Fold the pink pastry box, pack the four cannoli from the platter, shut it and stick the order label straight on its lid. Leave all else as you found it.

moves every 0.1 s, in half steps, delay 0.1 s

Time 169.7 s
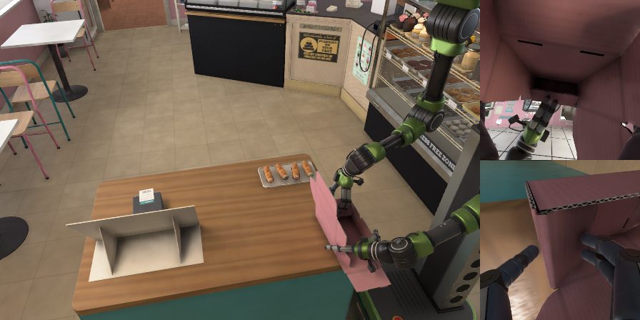C537 R585761510474589463526470408055t500463645i512535647m488535647e677689559 L591763467487558580403507479126t500598630i512402631m488405634e689689447

hold
R500500500
L503502501m500499499
Lt500500499
Ri500500499
hold
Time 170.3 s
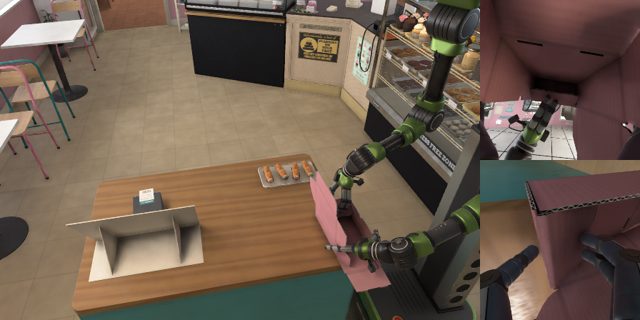C537 R585761510474589463527470408055t500463645i512535647m488535647e677689559 L591763467487558580403507479126t500599630i512403632m488405634e689689447

hold
hold
R503510501t500505500i500500501m500495500 Lt500503498
R503520503
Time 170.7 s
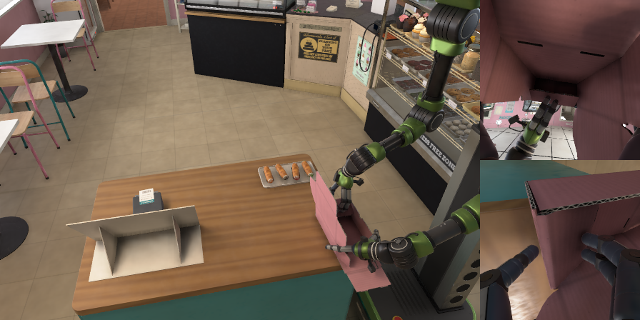C537 R585761510474589463527470408055t500463645i512536646m488535647e677689559 L591764467487559580403507479126t500596631i512403632m488405633e689689447

R503526503m500495500
R501522504t500504500m500495500
R501518504t500504500m500495500
R502516506498500501500t500500501i500499500m500499500
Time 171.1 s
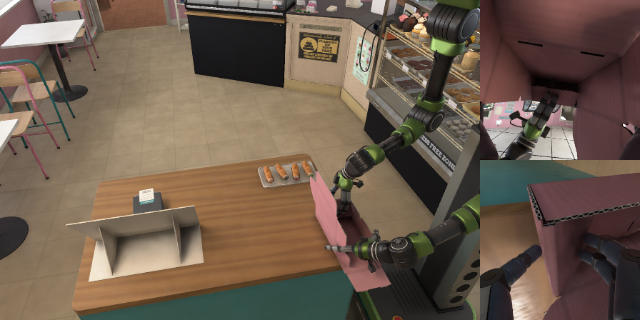C537 R585764510473589463527470408049t500468645i512537647m488531647e676689559 L591764467487559580403507479126t500599630i512403632m488405633e689689447

R501514508496498500500t500504499i500495499m500496499
R502516510494498500500t500505499i500494499m500495499
R500514511493498498500
R500512511493498498500t500504499i500495499m500495499
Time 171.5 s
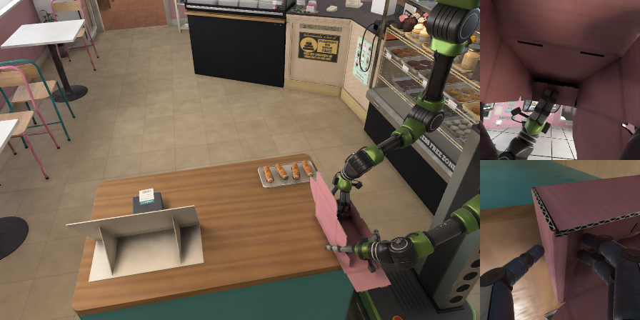C537 R585767511474588461527468409042t500472645i512534646m488528646e677689559 L591764467487559580403507479126t500599630i512403632m488405633e689689447

R500508511491496499500t500505499i500495499m500494499
R501508513491496499500t500505499i500495500m500493499
R500506511491496499500t500505499i500495500m500493499
R500504511493498498500t500505499i500494500m500492499
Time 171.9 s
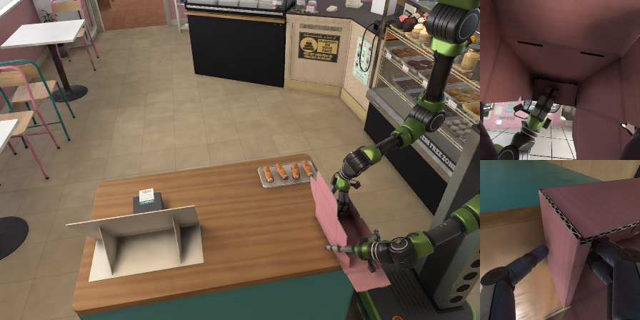C537 R585769513475586456529463412033t500477644i512529646m488525646e678689559 L591764467487559580403507479126t500599630i512403632m488405633e689689447

R502502510493498498500t500506499i500494499m500491499
R501500513491498499500t500506499i500494499m500491498
R502498510491496499500t500507499i500494499m500490498
R500496511491496499500t500507498i500494499m500490498
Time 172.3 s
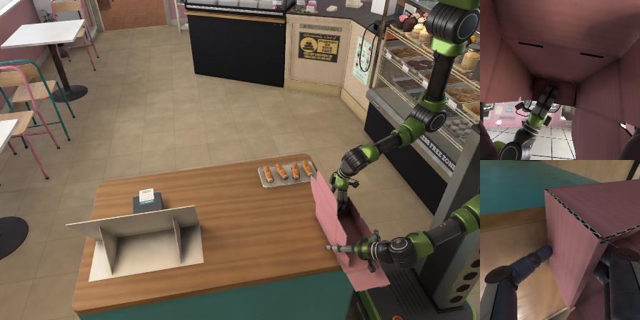C537 R585769514477584452530459414022t500483643i512523645m488520646e679689559 L591764467487559580403507479126t500599630i512403632m488405633e689690447

Rt500508498i500493499m500489498
R501496504t500509497i500492498m500488496
Rt500511497i500492498m500487496
R503498501503502501500t500512496i500491497m500486495
